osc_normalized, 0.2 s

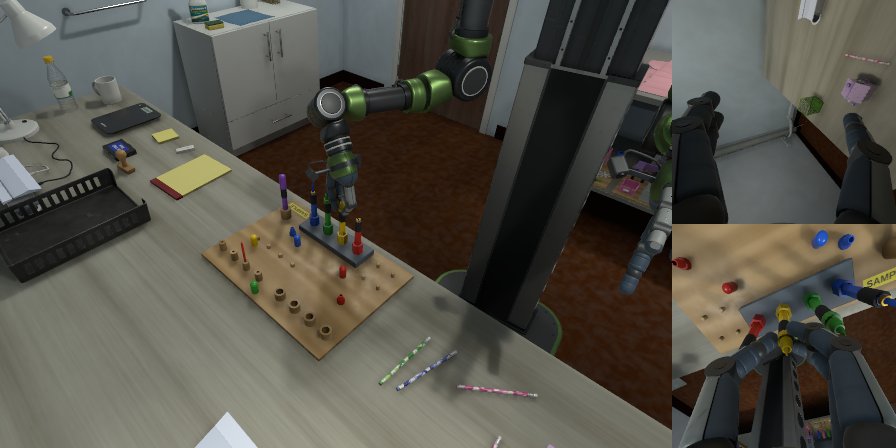R 399 -334 144, -2 0 -100, -42 -91 1, 10, tips 0 -14 146, 12 11 147, -12 14 147. L 545 222 406, 86 0 -51, -51 0 -86, 126, tips 0 75 145, 12 -74 147, -12 -74 147. Base. Camera 1047 142 775, -60 -46 -65, -60 80 -1

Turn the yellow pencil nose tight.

[-0.001, 0.001, -0.003, -0.011, 0.007, -0.713, 1.00, 0.000, 0.021, -0.004, 0.000, 0.012, 0.001, 0.000, -0.021, -0.001, -0.003, 0.000, 0.001, 0.000, 0.000, 0.000, -1.00, 0.000, 0.000, 0.000, 0.000, 0.000, 0.000, 0.000, 0.000, 0.000, 0.000, 0.000, 0.000]
